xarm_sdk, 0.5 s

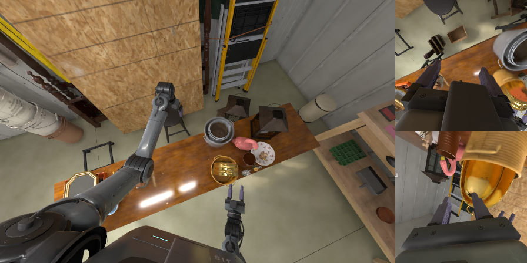R 257 -199 1006, 97 2 -23, -13 88 -45, 50. L 571 266 1106, 0 0 -100, 0 -100 0, 94. Base. Camera 214 15 1838, 35 10 -93, 26 -96 0
right.set_servo_cartesian([257.1, -199.0, 1005.8, -116.9, 59.5, -112.1])
right.set_gripper_position(450)
left.set_servo_cartesian([571.0, 266.2, 1105.8, 180.0, 0.0, 0.0])
left.set_gripper_position(850)
base.move(0.0, 0.0, 0.0)

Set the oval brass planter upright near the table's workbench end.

right.set_servo_cartesian([332.6, -197.4, 988.4, -117.2, 59.3, -112.5])
right.set_gripper_position(342)
left.set_servo_cartesian([571.9, 266.4, 1106.2, 180.0, 0.0, 0.0])
base.move(0.2, 0.1, 0.0)
